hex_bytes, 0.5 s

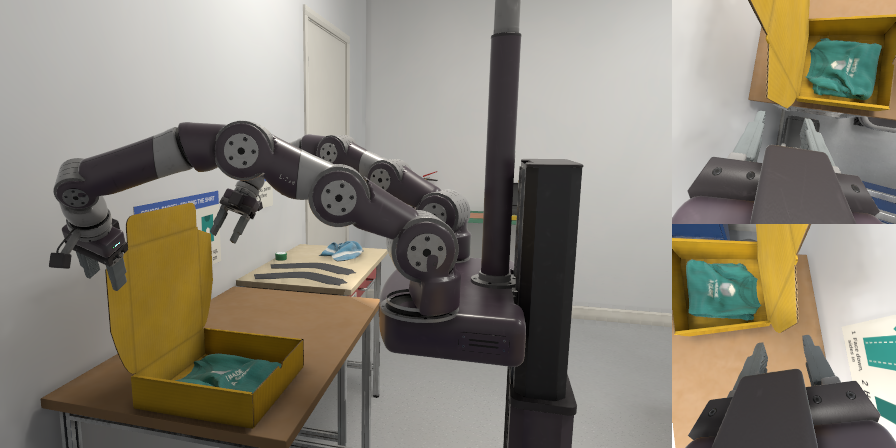R -310 262 1396, -40 83 -40, -91 -31 27, 52. L -437 255 939, -12 83 55, 91 31 -27, 52. Base. Camera 580, 0 16 99, 100 0 0

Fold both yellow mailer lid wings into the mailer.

889828A047ED8017FE7F187D77BA507EC80E8037D4800800800
